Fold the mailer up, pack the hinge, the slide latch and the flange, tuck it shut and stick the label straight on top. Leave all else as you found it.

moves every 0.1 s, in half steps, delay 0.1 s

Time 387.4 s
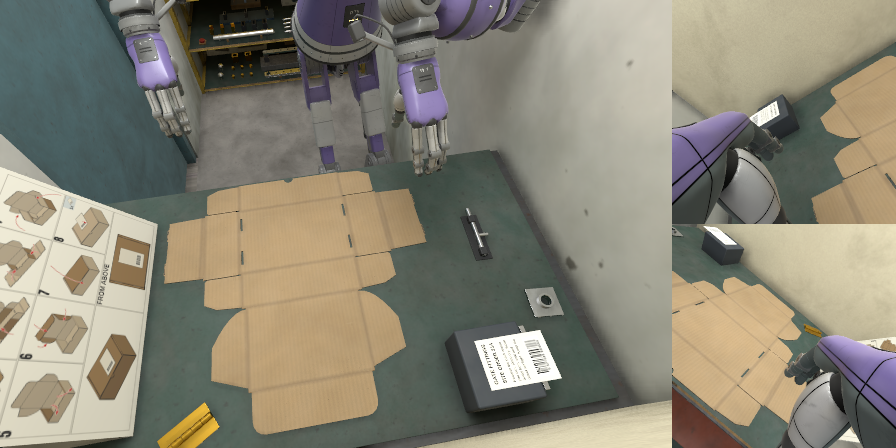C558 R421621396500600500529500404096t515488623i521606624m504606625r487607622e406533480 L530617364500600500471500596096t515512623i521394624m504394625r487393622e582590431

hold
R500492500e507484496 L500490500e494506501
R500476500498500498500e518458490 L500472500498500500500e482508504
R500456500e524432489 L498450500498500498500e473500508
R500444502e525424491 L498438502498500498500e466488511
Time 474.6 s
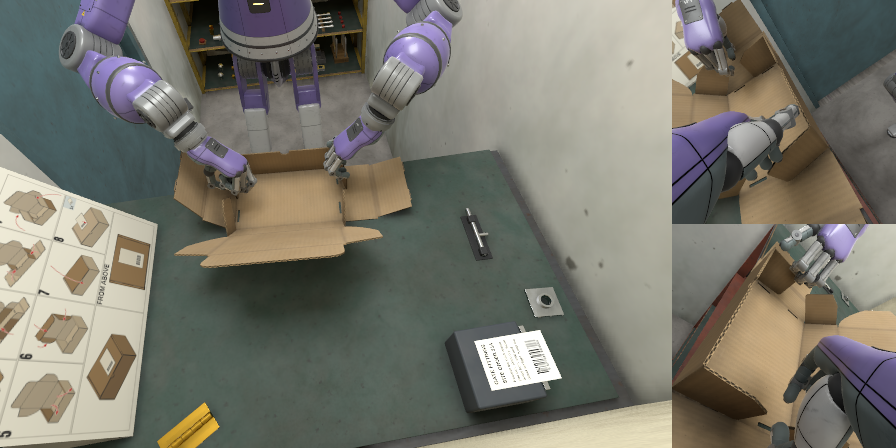C558 R441653371490597476599507486016t518523606i517564608m506543571r490541563e366612431 L510656387522598503596478519000t564404580i523422603m505417610r487422605e553610453

R488396502504502501500t500506499m500500502 Li500493504
R472406504509504502500t500506500m500500502 Li500493504m500493504
R443432501515506505500r500500501 Li500492504
R416458499522508506500 Li500492504
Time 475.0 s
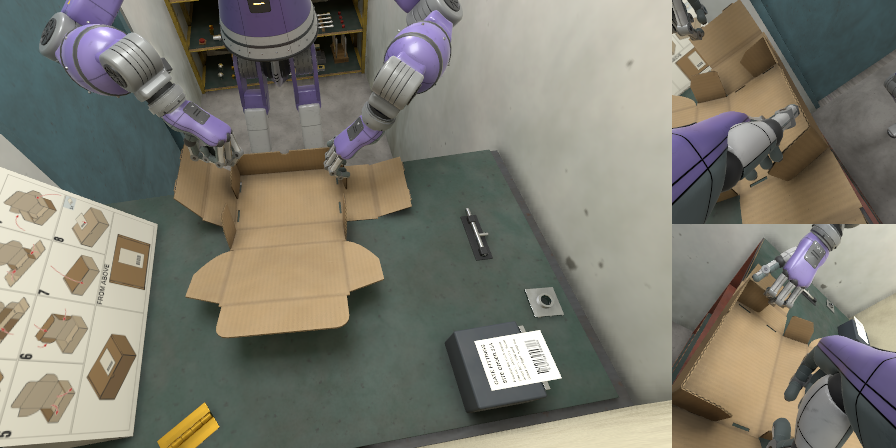C558 R435634373488597481598509484010t518529606i517565608m506543574r490540566e362604427 L510656387521598503596478519000t564404580i523421604m505416611r487422605e553610453

R399476494524510507500 Li500492504m500494503
R396480493526510509500 Li500492504
R394482493527510511500
R403484493524510509500 Li500491504
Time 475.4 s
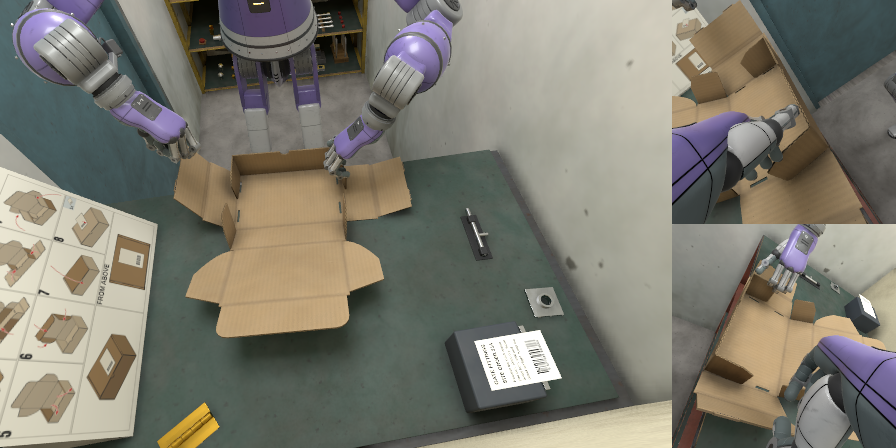C558 R413629373482598500596518479010t518530606i517565608m506543574r490540566e354598429 L510655387521598503596479519000t564404580i523421605m505415611r487422605e553610454

R438490496515506505500
R477498499507502503500 Lm500496502
R500500498
hold
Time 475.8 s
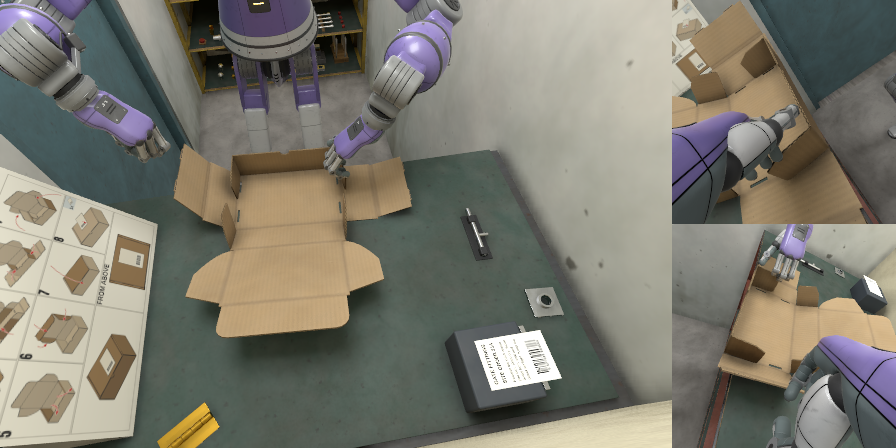C558 R405628373480598507595522478010t518530606i517565608m506543574r490540566e352595430 L510655387521598503596479518000t564404580i523420605m505414612r487422605e553610454

Lm500497502
Li501491503
hold
Lm500498502
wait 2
Li500491504m500499501
R520502488t499495500i499504499
R556506466 Li500490504
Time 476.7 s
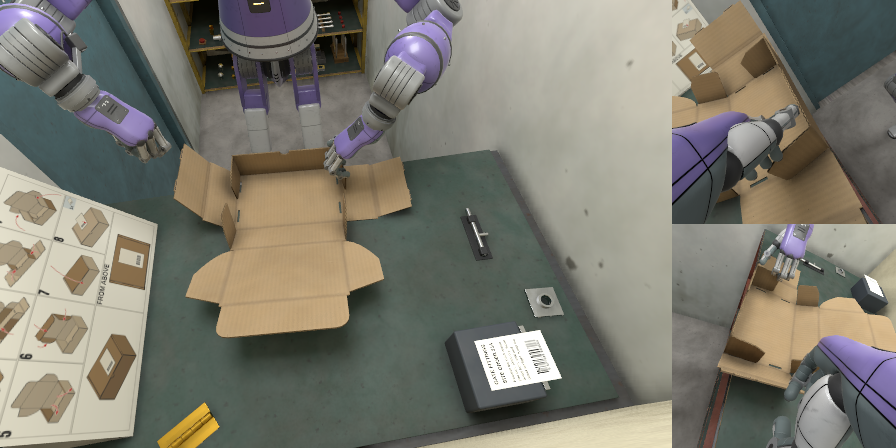C558 R406628373479598507595522478010t518530606i517565608m506543574r490540566e353596429 L510655387521598503596479518000t564404580i523420605m505414612r487422605e553610453

R587508447 Lm500500501
R596508442
R594514442496496499500i500501500 Lm501500501
R584524442488490492500 Lm501501501
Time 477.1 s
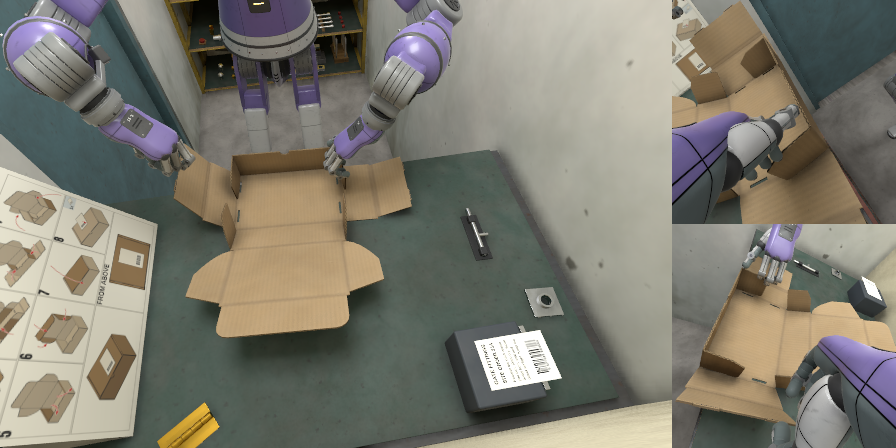C558 R422629363479598507595522479017t517525606i517569607m506543574r490540566e370596418 L510655387521598504596479518000t564404580i523420605m504414612r487422605e553610453

R571534447481484488500 Lm501501500
R556540452476480484500 Li501490504
R539548461472478483500
R534558465472476483500 Lm501501500
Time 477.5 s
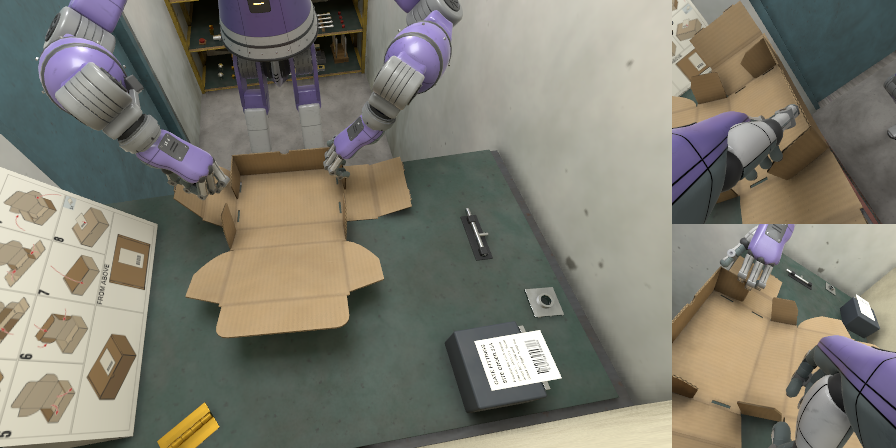C558 R436636352487599493599512488017t517525606i517570608m506543574r490540566e379600415 L510655387521598504596479518000t564404580i523420605m505415611r487422605e553610453

R527568472477480486500
R518576480484486491500 Lm500502500
R508574490491494494500
R502568498 Li500490504
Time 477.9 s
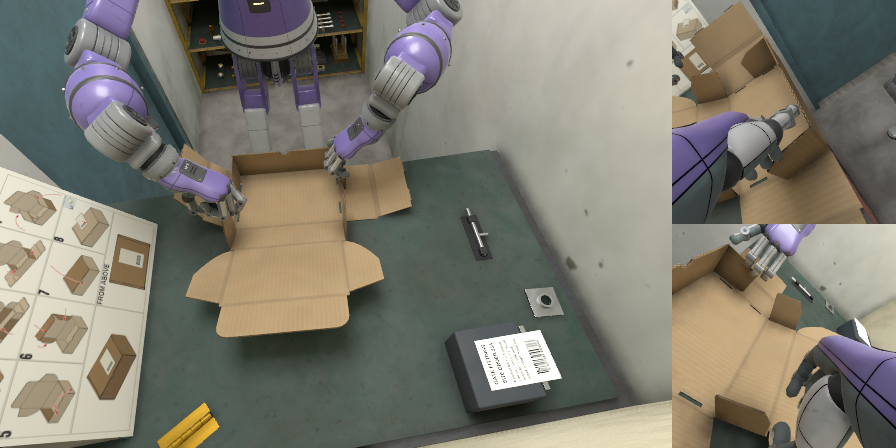C558 R441650347497598478600503499017t517525606i517570608m506543574r490540566e383606418 L510655387521598504596479518000t564404580i523420605m505416611r487422605e553610453

R500548500
hold
R500508500 Lm500499500
hold
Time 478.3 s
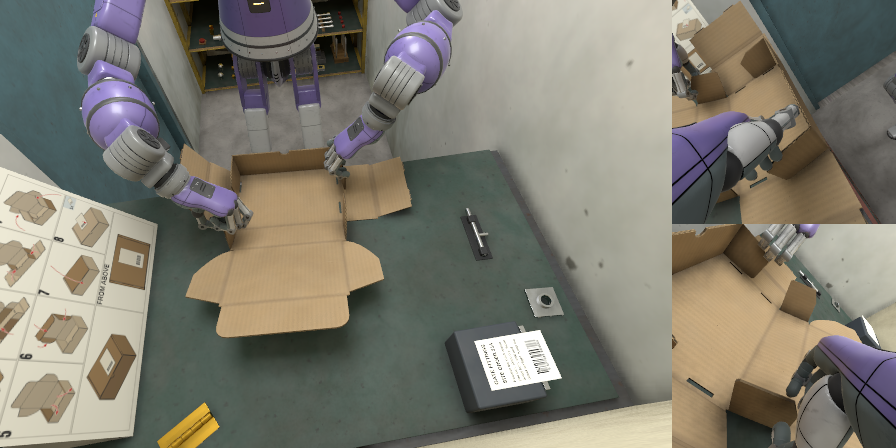C558 R441657347499597477600501500017t517525606i517570608m506543574r490540566e384609419 L510655388521598504596479518000t564404580i523420605m505417611r487422605e553610453

Li501490504
hold
Rt500502500i500497500 Li501490504
Rt501505500i501495500
hold
Ri501495500
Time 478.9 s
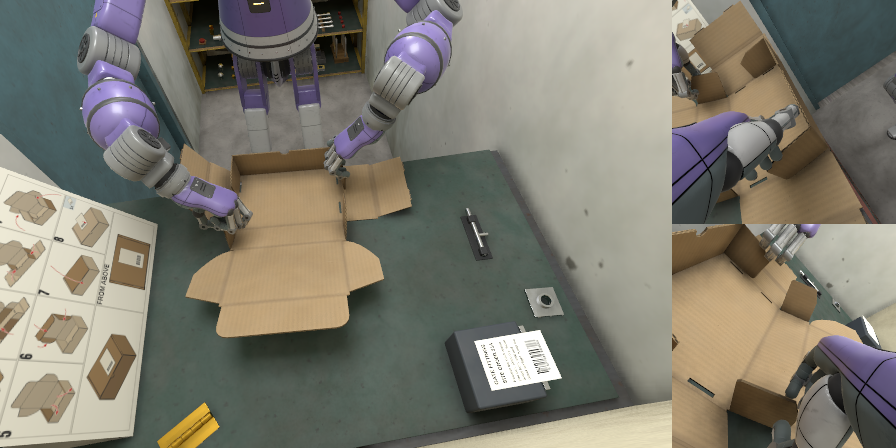C558 R441658347498597477600501499011t517528606i518566608m506543574r490540566e384609419 L510655387521598504596479518000t564404580i523419605m505416611r487422605e553610453

Ri500495500
Rt500501500i500495500
Rt500502500i500495500
Rt500503500i501495500 Li501490505
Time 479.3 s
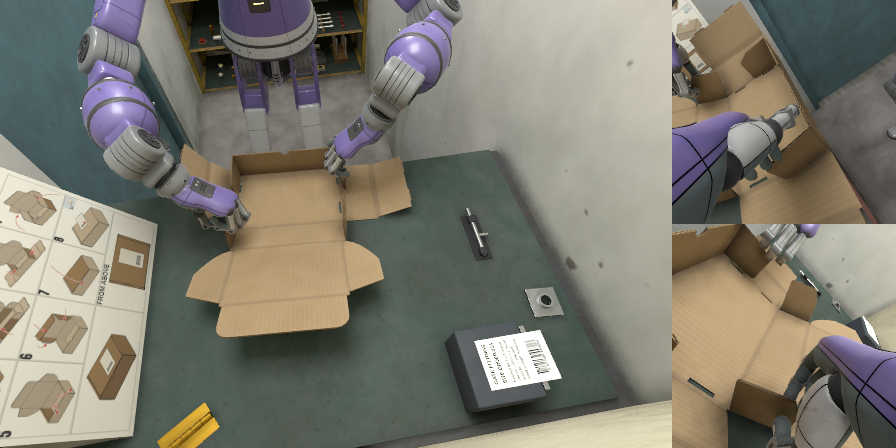C558 R441657347498597477600501499006t518531606i518561608m506543574r490540566e384609419 L510655387521598504596479518000t564404580i523419605m505416611r487422605e553610453

Rt500504500i501495500
Ri501495500
Rt500503500i500495500
Rt500503500i500495500
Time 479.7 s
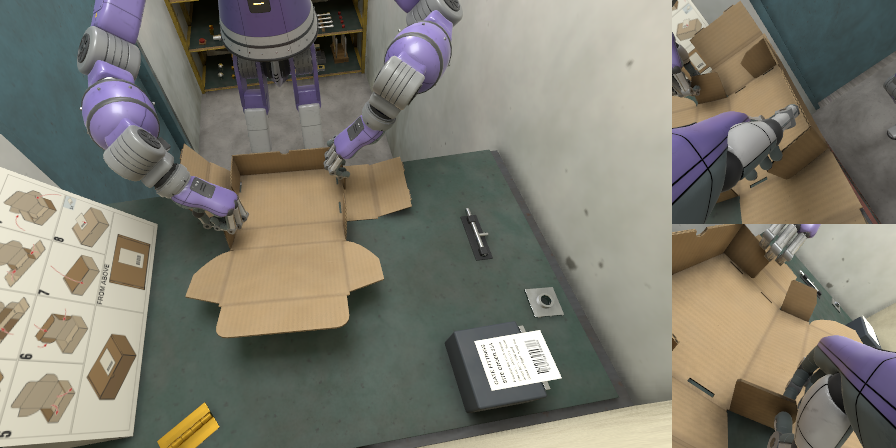C558 R441657347498597477600501499000t518535606i519555608m506543574r490540566e384609419 L510655387521598504596479518000t564404580i523419605m505416611r487422605e553610453

Rt500503500
Rt500503500
Rt500501499i501497498
Rt501507495i502492494m500500498r500500498
Rt502512492i503487490m500500497r500500497
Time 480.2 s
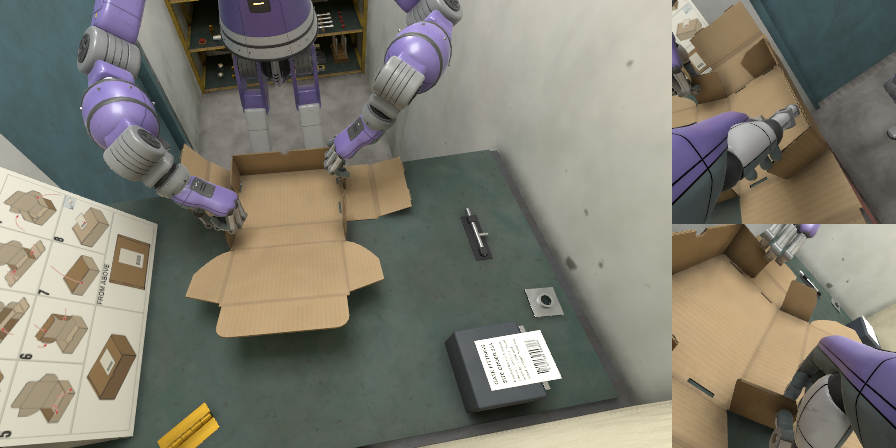C558 R441657347498597477600501500000t518537606i520552608m506543574r490540566e384609419 L510655387521598504596479518000t564404580i523419605m505416611r487422605e553610453

Rt502514492i503486490
R500500500i502486490m500500497r500500497
R500496510m500500497r500500497e486498503 Li502491505
R499494523m500500497e473502510
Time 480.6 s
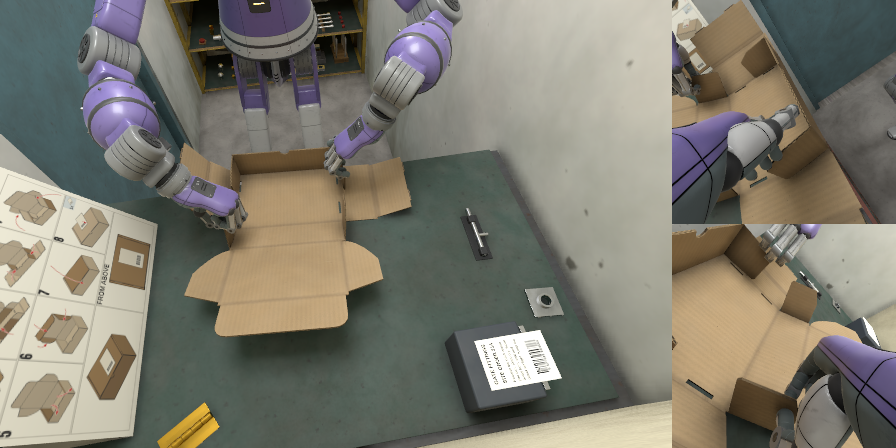C558 R442657348499597477600501500000t518538605i519552608m506543570r490540562e383609419 L510655387521598504596479518000t564404580i523419605m505416611r487422605e553610453

R496496531m500500497r500500497
R497498535 Li501491505
R497502535m500500497r500501497
R499504535
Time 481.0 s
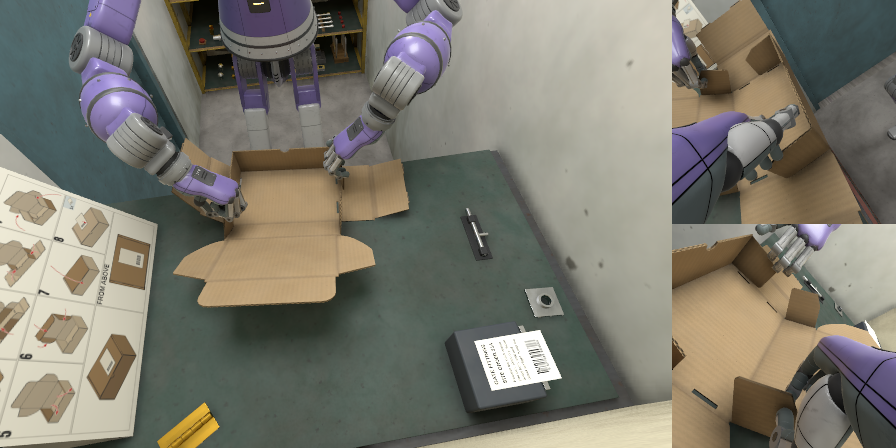C558 R441656355498597477600501499000t518538605i519551608m506543567r490541559e377610423 L510655387521598504596479518000t564404580i524419605m505416611r487422605e552610453

R497510535i503486490m500500497r500501498 Li500492505
R497516535
R497524533 Li500492504
R496528531m500501499r500501499
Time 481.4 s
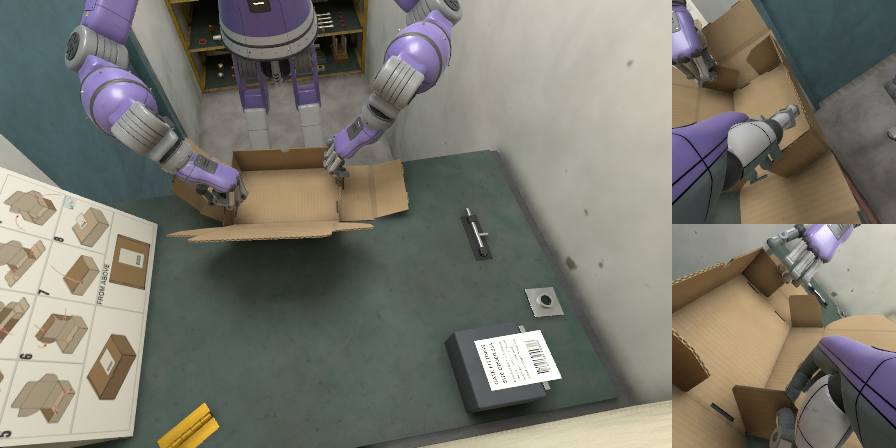C558 R441657361499597476600501499000t518537605i519552608m506543564r490542557e372613427 L510655388520598504596479518000t564404580i523419605m505416611r487422605e552610453

R497530527
R496530519 Li501493504
R497528515
R496528511
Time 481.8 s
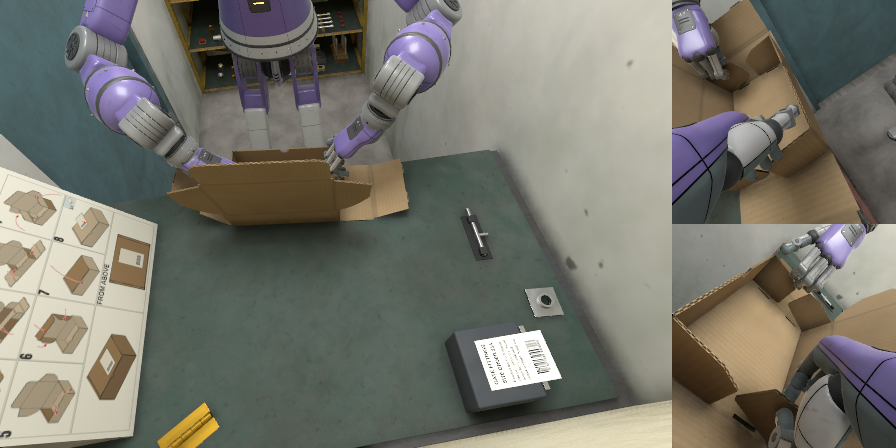C558 R441660367499597477600501499000t518537605i520551607m506544563r490543556e370615430 L510655388520598504596479518000t564404580i523418605m505416611r487422605e552610453

R497524505 Li500494504
hold
R497512496502500502500
Li500495504
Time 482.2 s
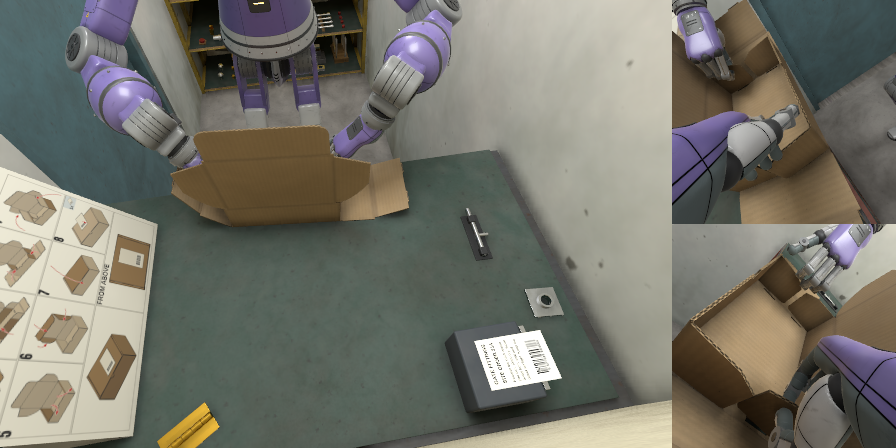C558 R440661368499597477600501500000t519537605i520551607m506544563r490543556e369615431 L510655388520598504596479518000t564404580i523418605m505416611r487422605e552610453

hold
Rt501516491i503485490r500501500 L505522503
R499512494t501517490i503484489 L501512504
R499514494i504483488 L499502504i501495504
L496496511i501496503
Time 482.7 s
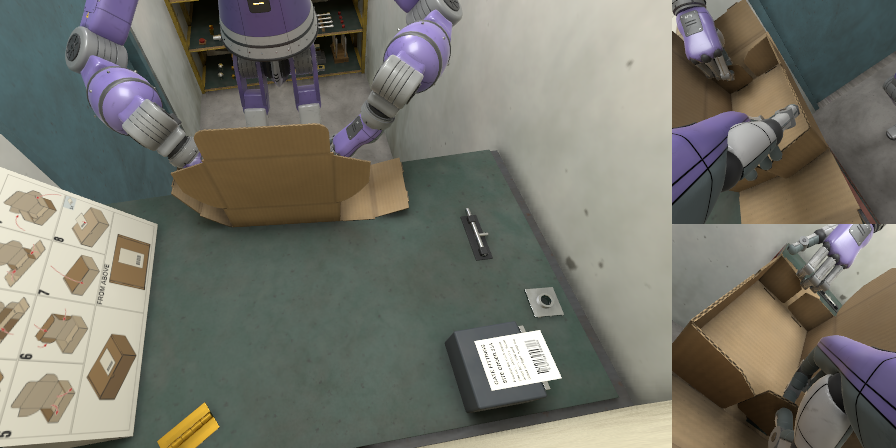C558 R441661368499597477600501500000t519537605i519551607m506544563r490543556e369615431 L510655388522598504596478518000t564404580i522418607m505416611r487422605e553610453

Rm500501499 L496492519
Rt502518490 L499490523i501497502
L500486518
L500478508502502498500i501499501
